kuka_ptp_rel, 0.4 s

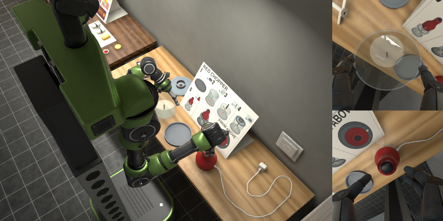R joints 16 -13 128 39 -101 117, 385 -236 968, 0 0 -100, -50 -87 0, 71, tips 0 -45 146, 12 44 147, -12 44 147. L joints -10 -16 129 28 -85 136, 379 117 956, 0 1 -100, 52 -85 -1, 126, tips 0 78 143, 12 -74 146, -12 -73 146. Torso joints 709. Base. Camera -108 -711 2217, 30 49 -82, 83 -56 -4

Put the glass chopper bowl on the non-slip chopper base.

R: GRIP(71.8)
L: PTP_REL {A1 -15.62, A2 5.22, A3 -5.80, A4 -4.91, A5 3.94, A6 7.78}
L: GRIP(119.6)
